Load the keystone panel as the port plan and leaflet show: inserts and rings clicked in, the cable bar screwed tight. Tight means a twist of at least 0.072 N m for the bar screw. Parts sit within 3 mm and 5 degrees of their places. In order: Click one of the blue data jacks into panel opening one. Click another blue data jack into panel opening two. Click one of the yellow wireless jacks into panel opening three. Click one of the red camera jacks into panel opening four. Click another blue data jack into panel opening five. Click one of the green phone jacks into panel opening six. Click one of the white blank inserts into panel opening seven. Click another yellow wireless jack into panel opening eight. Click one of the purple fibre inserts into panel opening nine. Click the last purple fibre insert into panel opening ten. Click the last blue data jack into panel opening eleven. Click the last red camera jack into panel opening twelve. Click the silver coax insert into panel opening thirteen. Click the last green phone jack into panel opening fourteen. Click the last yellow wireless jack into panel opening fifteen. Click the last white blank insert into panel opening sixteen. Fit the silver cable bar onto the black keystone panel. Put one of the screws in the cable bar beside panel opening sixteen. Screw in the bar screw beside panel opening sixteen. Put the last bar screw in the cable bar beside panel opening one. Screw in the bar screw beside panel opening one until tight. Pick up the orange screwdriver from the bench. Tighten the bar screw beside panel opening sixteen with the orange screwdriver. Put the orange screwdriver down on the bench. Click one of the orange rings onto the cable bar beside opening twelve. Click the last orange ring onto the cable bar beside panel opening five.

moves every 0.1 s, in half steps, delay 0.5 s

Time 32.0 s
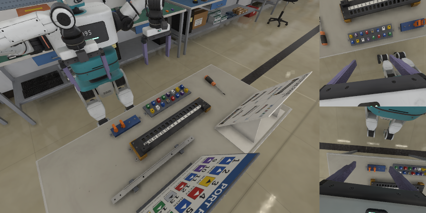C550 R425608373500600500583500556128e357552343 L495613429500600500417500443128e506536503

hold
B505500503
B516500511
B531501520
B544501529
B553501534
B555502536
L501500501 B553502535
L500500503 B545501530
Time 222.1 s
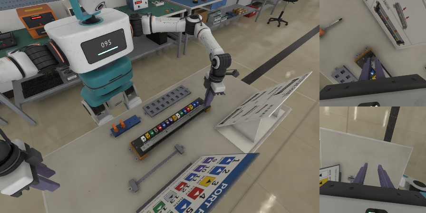C550 R412630278500600500434500576040e344566310 L564655384500600500526500403014e543577455

L500500500500382500500
L500500500500382500500
L500500500501382499500
L500500500501382499500e499490499
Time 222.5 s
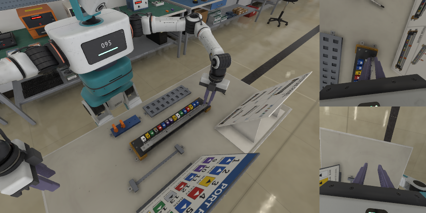C550 R412630278500600500434500576040e344567310 L564655384500600500592500460014e543576455

L500500500500382497500
L500500500499382499500
L500500500500382500500
L500500500500382500500
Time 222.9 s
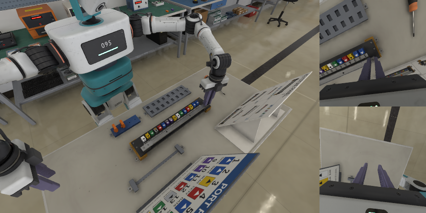C550 R412630278500600500434500576040e344567310 L564655384500600500588500547014e543576455

R500500500 L499500499500382500500
L500500500500382500500e500494494
L500500500501382499500
L500500500501382499500
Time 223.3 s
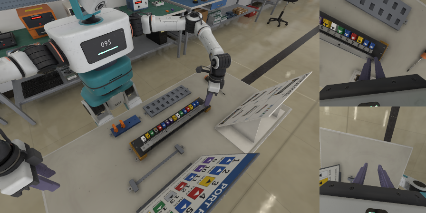C550 R412630278500600500434500576040e344566310 L564655384500600501518499598014e543575455

L500500500500390500486
L500500500500432500500
L500500500500476500500
hold
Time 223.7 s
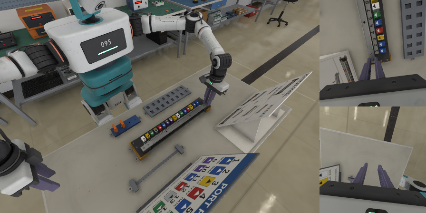C550 R412630278500600500434500576040e344566310 L564655384500600501434499575014e543574455

L500500500500508500500
L500500500500550500500
L500500500500596500500e500498497
L500500500500616500500
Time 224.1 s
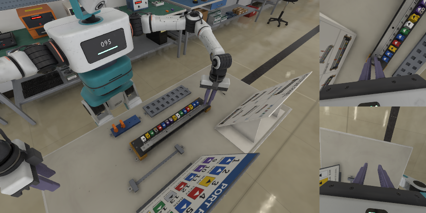C550 R412630278500600500434500576040e344566310 L564655384499600501402499521008e543574454

L500500500500618500500
L500500500499618501500
L500500500499618501500
L500500500500618500500
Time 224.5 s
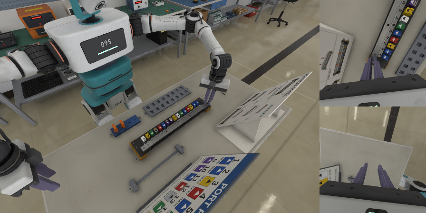C550 R412630278500600500434500576040e344566310 L564655384500600501411499545008e543574454

L500500500500618500500
L501500499500616500500e500496497
L501500499500616500500
L501500499500618500500
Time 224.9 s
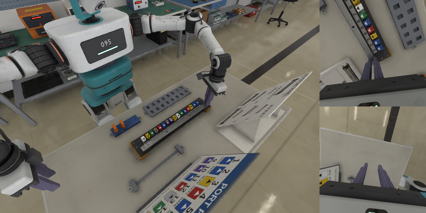C550 R412630278500600500434500576040e344566310 L564655384500600501480499598008e543575455

L501500499500618500500
L501500499500618500500
L501500499500618500500
L500500497499618501500
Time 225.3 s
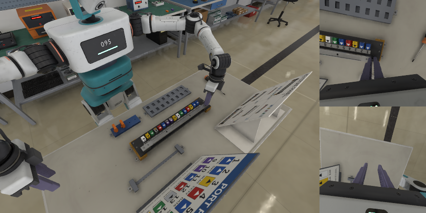C550 R412630278500600500434500576040e344566310 L564655384501600501564499577008e543575455

L499500499499618501500
L499500499500618500500e500498497
L499500499500618500500
L499500499501618501500
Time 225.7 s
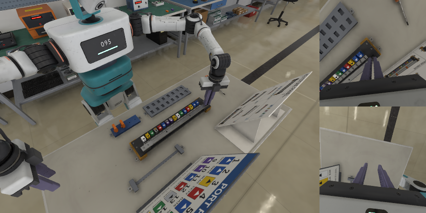C550 R412630278500600500434500575040e344566310 L564655384501600500600499498008e543576455

L499500499501618501500
L499500499499618501500
L499500499499618501500
Re500502500 L499500499500618500500e500496497
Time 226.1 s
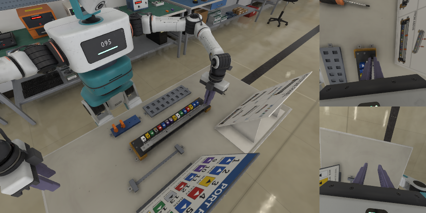C550 R412630278500600500434500576040e344566310 L564655384500600500561500421008e543577456

L499500499500610500510
L499500499500568500506
L500500500500524500500
hold
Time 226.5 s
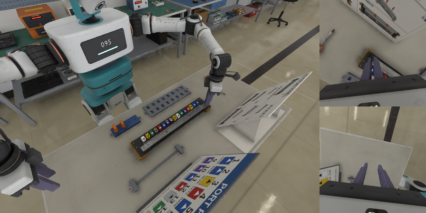C550 R412630278500600500434500576040e344566310 L564655384500600500476500403008e543578456

hold
L500500500
L500500500500492500500
L500500500500450500500
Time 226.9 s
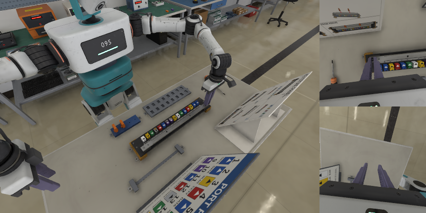C550 R412630278500600500434500575040e344566310 L564655384500600500424500436008e543578456

L500500500500406500500
L500500500500386500500
L500500500500382500500
L500500500500382500500e500492497
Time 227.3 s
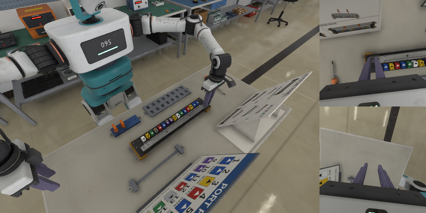C550 R412630278500600500434500576040e344566310 L564655384500600500422500437014e543578455

L500500500500382500500
L500500500499382499500
L500500500500382500500
L501500501500382500500
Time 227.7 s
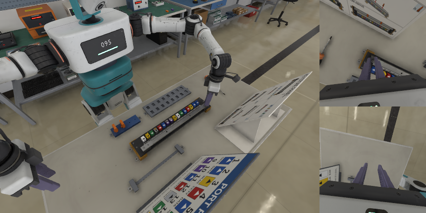C550 R412630278500600500434500576040e344566310 L564655384500600500482500402014e543578456

L500500500500382500500
L500500500500382500500e499492501
L500500500500382500500
L500500500501382499500
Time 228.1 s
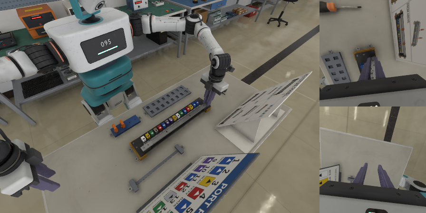C550 R412630278500600500434500576040e344566310 L564655384500600500565500424014e543577456

L501500499500382497500
L501500501499382499500
L500500500500382500500
L500500500500382500500e499490496
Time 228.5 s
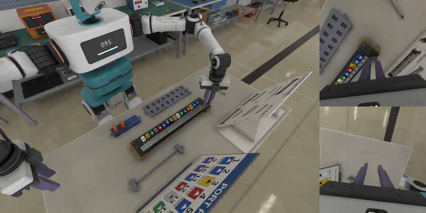C550 R412630278500600500434500576040e344566310 L564655384500600500600500504014e543576455

L500500500500382500500
L500500500500382500500
L500500500500382500500
L499500499501382499500
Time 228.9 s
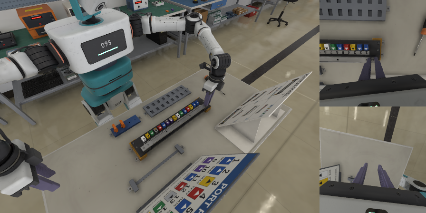C550 R412630278500600500434500576040e344567310 L564655384501600500559499581014e543576455

L499500499501382499500
L500500500500382500500
L501500501500390500486e500494500
L500500500500432500500
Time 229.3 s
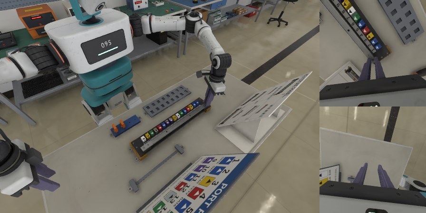C550 R412630278500600500434500576040e344567310 L564655384500600501473499596014e543575455

hold
hold
L500500500500500500500
hold
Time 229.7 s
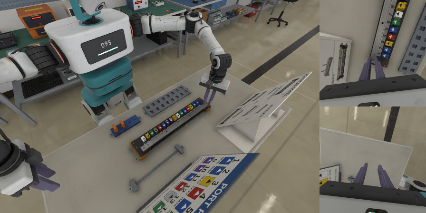C550 R412630278500600500434500576040e344567310 L564655384499600501413499549014e543574454

hold
hold
L500500500500550500500
L501500501500600500500
L501500501500616500500
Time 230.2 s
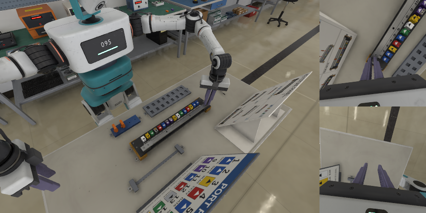C550 R412630278500600500434500576040e344566310 L564655384500600501402499521008e543574454

L501500501500616500500
L501500501500618500500e500498500
L501500501500618500500
L503500500500618500500
L501500499500618500500
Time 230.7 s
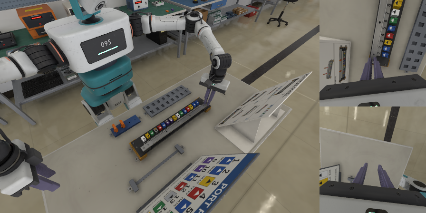C550 R412630278500600500434500576040e344566310 L564655384500600501423499564008e543574454

L501500499500618500500
L501500499500618500500
L501500499500618500500e500500503
L501500499499618501500
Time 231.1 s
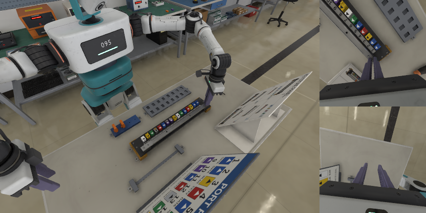C550 R412630278500600500434500576040e344566310 L564655384500600501502499600008e543575455

L500500497499618501500
L500500497499618501500
L500500497499618501500e500498500
L500500497499618501500
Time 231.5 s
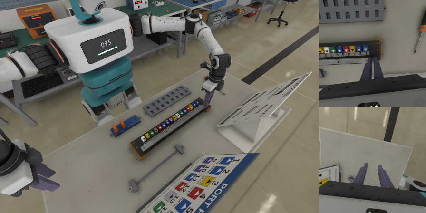C550 R412630278500600500434500576040e344566310 L564655385500600501579499561008e543576455

L500500497500618500500
L499500499500618500500
L499500499499618501500
L499500499499618501500
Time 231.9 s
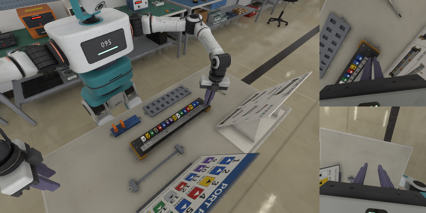C550 R412630278500600500434500575040e344566310 L564655385500600500597500476008e543577456

L499500499500618500500
L499500499500618500500e499494499
L497500500501618501500
L497500500501610501510
